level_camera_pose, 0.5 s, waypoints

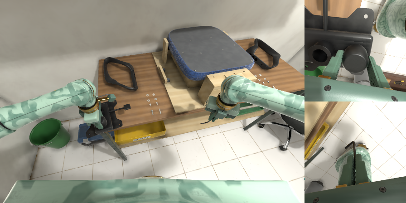R 276 517 273, 1 100 0, 92 -1 -38, 4. L -240 525 263, -3 100 -1, 23 0 -97, 47. Base. Head 0 54. Camera 1446, 0 81 58, 100 0 0
R569629318501600500592499462004 L440631316497600499523500403047 B500500500 E500500

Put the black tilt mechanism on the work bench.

R569629318501600500592499462000 L440630315497600502523502403038 B502496426
